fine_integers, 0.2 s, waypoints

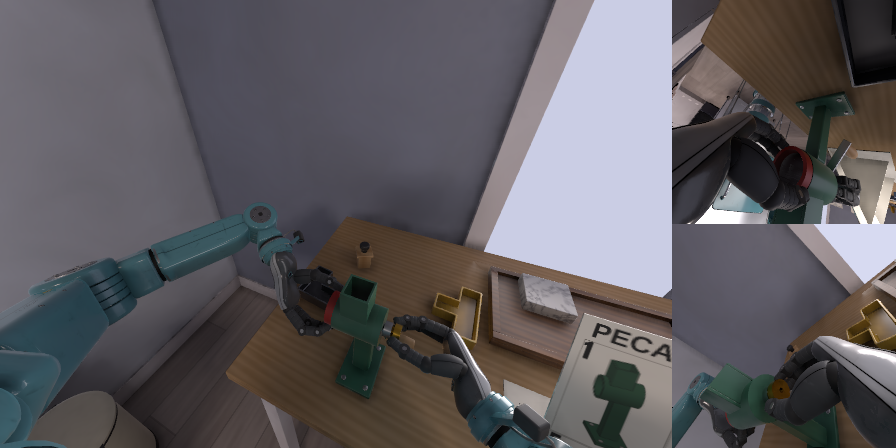R 431 56 149, -3 100 0, 99 3 -14, 23, tips 15 27 124, 21 65 126, 4 64 125. L 429 179 148, 2 -100 0, 72 2 69, 53, tips 15 -12 124, 22 -80 125, 4 -80 125. Base. Head 27 36. Camera 169 40 543, 73 37 -58, 45 -89 0
43104,5647,14930,-12488,-11229,-10788,2265,1540,2702,12437,2118,6524,12588,378,6410,12451,42865,17947,14829,14662,6509,-6142,5255,1541,-1214,12427,2162,-7962,12527,418,-7976,12488,0,0,0,4670,6207

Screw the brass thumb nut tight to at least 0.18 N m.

43130,5600,14878,-12758,-10770,-10320,663,1741,4998,11639,2086,5023,12034,480,5895,12249,42855,17838,14821,14983,5289,-4927,3737,1701,-3444,12071,2058,-6733,12386,501,-7096,12350,2,8,1,4660,6207
